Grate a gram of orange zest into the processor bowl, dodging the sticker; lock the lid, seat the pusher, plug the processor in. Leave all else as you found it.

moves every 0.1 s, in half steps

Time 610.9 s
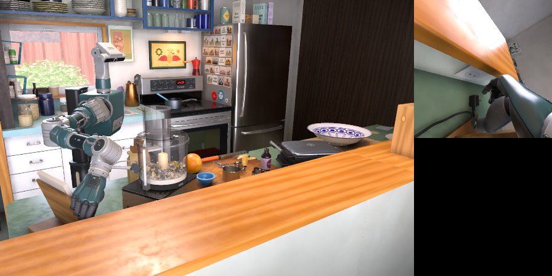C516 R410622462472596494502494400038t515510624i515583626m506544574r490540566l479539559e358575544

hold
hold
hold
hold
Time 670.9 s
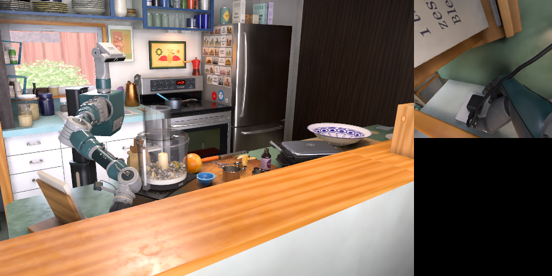C516 R422630450483499401497600499036t515512624i515582625m506543574r490540566l479539560e375575544

Rt501501500
hold
hold
hold
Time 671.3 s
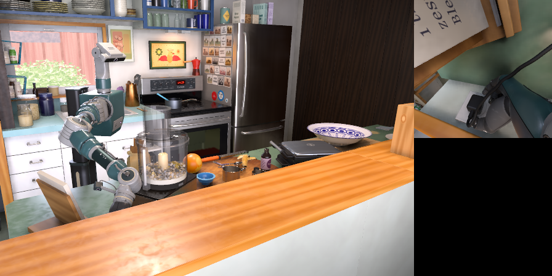C516 R422630450483499401497600499036t515512624i515582625m506543574r490540566l479539560e375575544

hold
hold
hold
Rt502501500
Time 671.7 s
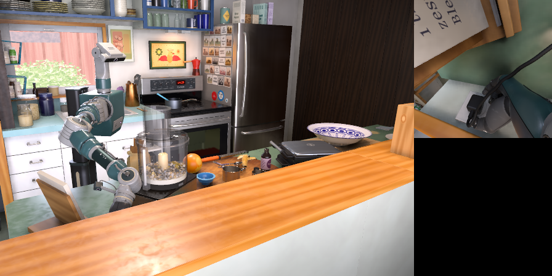C516 R422630450483499401497600499036t515512624i515582625m506543574r490540566l479539560e375575544

hold
hold
hold
hold
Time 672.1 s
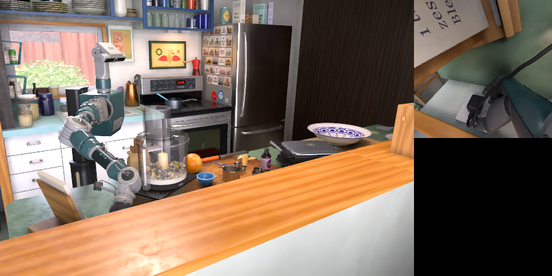C516 R422630450483499401497600499036t515512624i515582625m506543574r490540566l479539560e375575544

hold
hold
Rt501500500
hold
